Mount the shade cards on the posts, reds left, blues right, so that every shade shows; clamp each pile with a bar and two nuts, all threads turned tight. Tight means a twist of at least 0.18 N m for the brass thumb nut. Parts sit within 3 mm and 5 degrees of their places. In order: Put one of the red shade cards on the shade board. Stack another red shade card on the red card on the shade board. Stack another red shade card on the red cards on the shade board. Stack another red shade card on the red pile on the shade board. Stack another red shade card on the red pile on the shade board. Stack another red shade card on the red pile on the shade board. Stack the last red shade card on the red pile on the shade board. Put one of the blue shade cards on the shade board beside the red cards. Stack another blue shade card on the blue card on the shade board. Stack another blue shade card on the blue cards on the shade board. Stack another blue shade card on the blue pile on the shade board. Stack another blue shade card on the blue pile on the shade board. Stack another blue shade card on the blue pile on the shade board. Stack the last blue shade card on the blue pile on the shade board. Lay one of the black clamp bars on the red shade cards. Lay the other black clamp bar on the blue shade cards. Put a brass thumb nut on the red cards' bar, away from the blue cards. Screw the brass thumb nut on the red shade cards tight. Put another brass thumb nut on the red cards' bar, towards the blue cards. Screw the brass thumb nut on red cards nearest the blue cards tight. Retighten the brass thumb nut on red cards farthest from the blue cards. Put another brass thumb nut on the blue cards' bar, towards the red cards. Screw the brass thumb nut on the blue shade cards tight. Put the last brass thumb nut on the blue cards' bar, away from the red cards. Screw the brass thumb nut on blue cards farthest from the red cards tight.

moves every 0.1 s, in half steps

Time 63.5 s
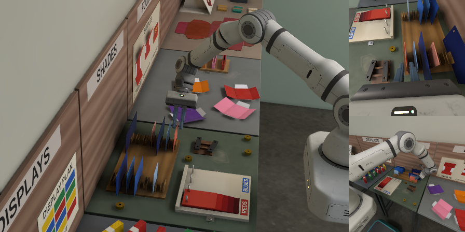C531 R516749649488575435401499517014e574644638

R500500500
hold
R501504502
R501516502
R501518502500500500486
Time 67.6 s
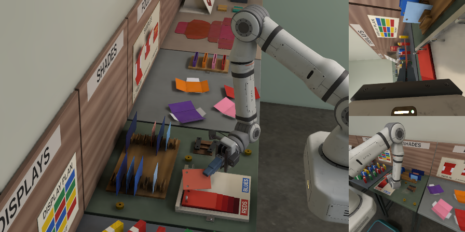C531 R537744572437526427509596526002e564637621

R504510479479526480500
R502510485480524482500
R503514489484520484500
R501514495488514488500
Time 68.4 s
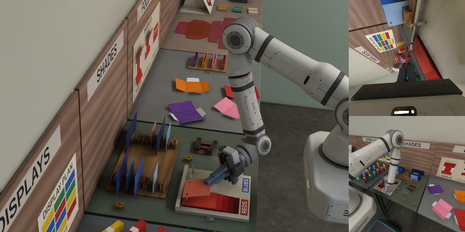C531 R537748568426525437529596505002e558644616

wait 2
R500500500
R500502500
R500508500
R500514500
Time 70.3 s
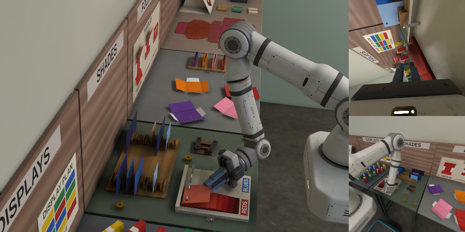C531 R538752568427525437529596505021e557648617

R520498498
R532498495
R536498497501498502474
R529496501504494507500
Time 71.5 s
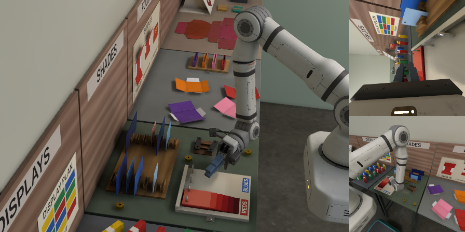C531 R538746580442526423497594534013e569638628

R462482558520476521500
R461482563520476521500
R459480564521476523500
R459482567521476523500
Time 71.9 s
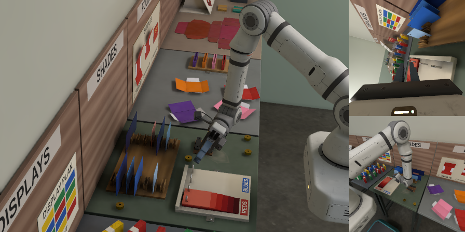C531 R530742593452529417475586545013e573634630

R457484568521476520500
R456484571521476520500
R456484571520476521500
R456486571520476521500
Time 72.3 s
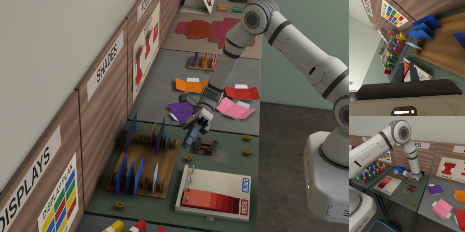C531 R521738608462535414454573551013e574634632

R456488571521478523500
R457488568521478523500
R459490567520476521500
R459492564520476521500
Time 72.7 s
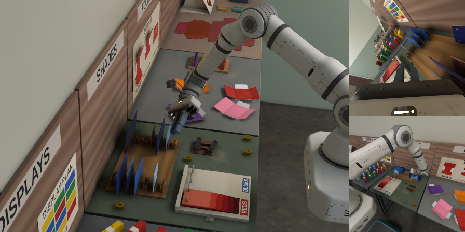C531 R512736623471543414435557550013e573639634

R461494563521476523500
R463496559522476522500
R464498557521476520500
R466502553520476521500
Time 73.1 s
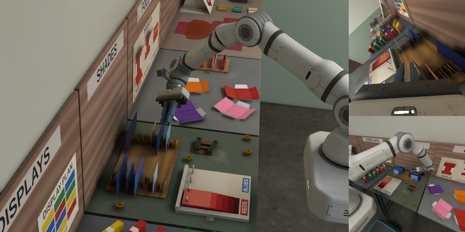C531 R503735636479552417419538544013e571647636

R472506547521476523500
R476506542521476523500
R478508537520476521500
R481512530520476521500
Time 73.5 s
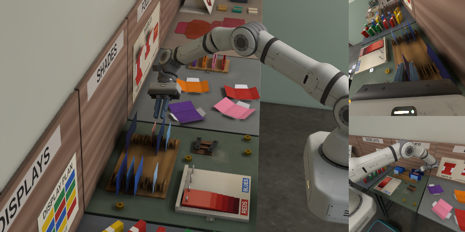C531 R498736645485561422407518532013e568656637

R487518524520478521500
R491522520520480521500
R494532513516484516500
R495544508510488508500
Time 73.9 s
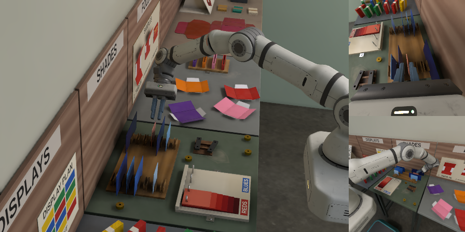C531 R496741650487569429402501519013e567660637

R498544504505494504500
R500536500
R500518500
R502508499
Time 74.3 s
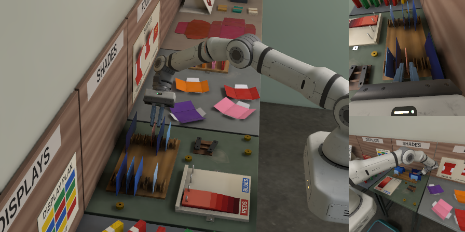C531 R495749650487571430401499517013e566666637

hold
hold
hold
hold
R500504500
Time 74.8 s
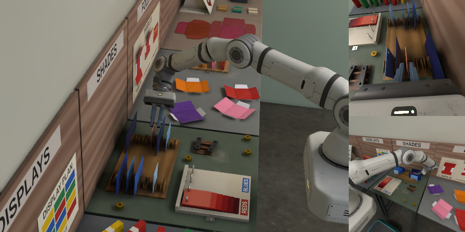C531 R495749650487571430401499517013e566665637

R500508500500500500486
hold
hold
hold
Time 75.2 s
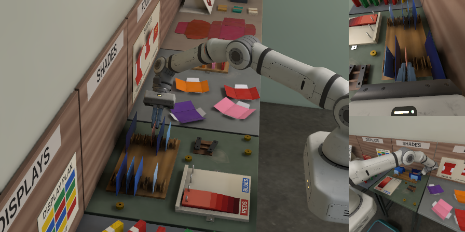C531 R495750650487571430401499517002e566666637

R500498500
R500484500
R502466499
R502436499
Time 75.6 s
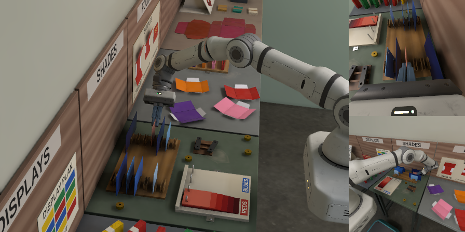C531 R495747650487571430401499517002e566664637

R502414499499502498500
R505412492494506494500
R509424483489512490500
R512442474485518486500
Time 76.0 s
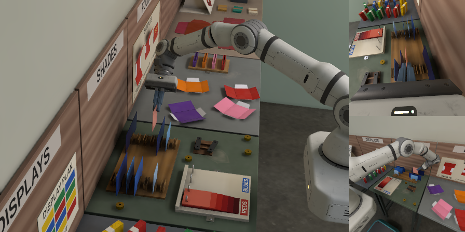C531 R496730648486569428402503522002e568651635

R515456467480524482500
R518468461479526480500
R521474457478526478500
R522480452479524480500
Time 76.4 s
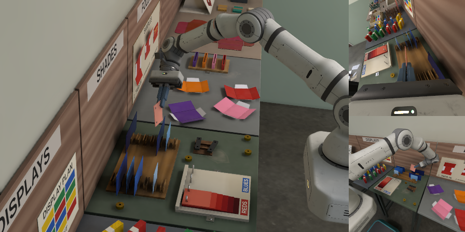C531 R500722640482560422410521537002e571641633

R525486448479524480500
R527494444479526480500
R529498440479526480500
R530502438479526480500
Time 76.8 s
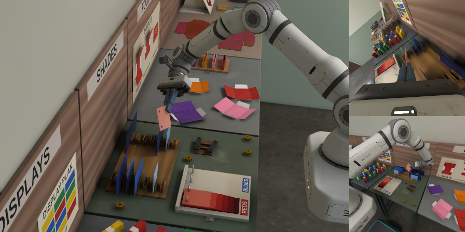C531 R505721628474550417422540548002e574632631

R532506437479524480500
R533510434478524478500
R534514433479524477500
R533518431480526479500
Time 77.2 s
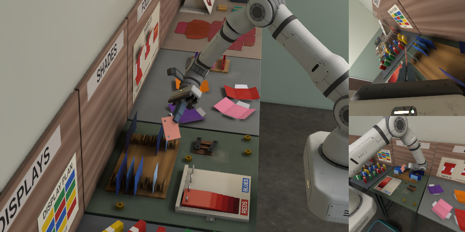C531 R512723615466541416440559553002e576625627

R533520431479526480500
R533522434479524480500
R534526435479524480500
R533528434479526480500
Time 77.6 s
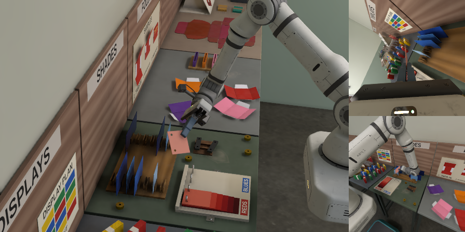C531 R519728600456534417460575552002e576623625

R531528435480526479500
R529528440480524479500
R529530443479524480500
R528530446479526480500
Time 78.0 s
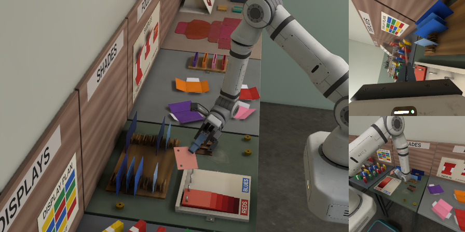C531 R525734587445529422481587545002e572626623

R526530447479526480500
R523528453479524480500
R519528458480524479500
R516526465480526479500
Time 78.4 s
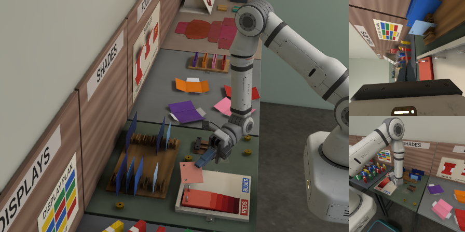C531 R530740577435527429503594533002e567632620

R515524467479526480500
R513520476479526480500
R510520482479524480500
R506520487481522481500
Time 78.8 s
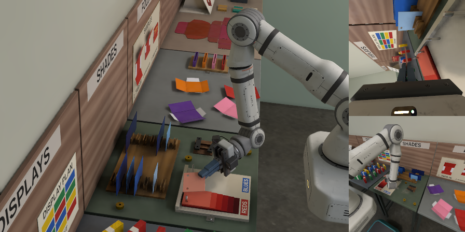C531 R533745572426527438522596516002e561638616

R504520491485520486500
R502516496490512492500
R502512499495506496500
R500506500
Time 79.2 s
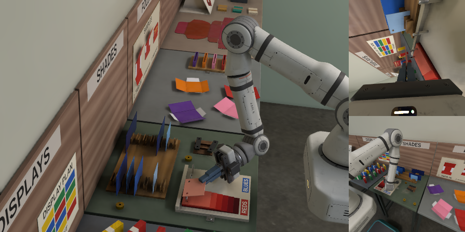C531 R533749570422527443530595505002e558643614

hold
hold
hold
R502502499
R502506499500502500500
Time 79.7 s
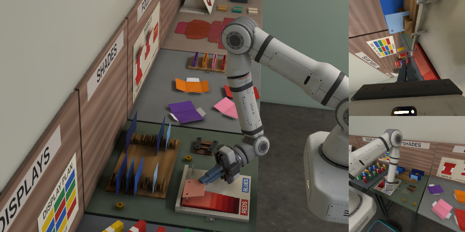C531 R533749570422527443530595505002e557643614

R502510499
R500514500
R500516500
R500516500
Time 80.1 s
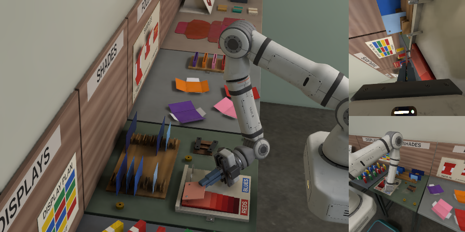C531 R534752570422527444530595505002e556647614

hold
hold
hold
R502500499500500500511
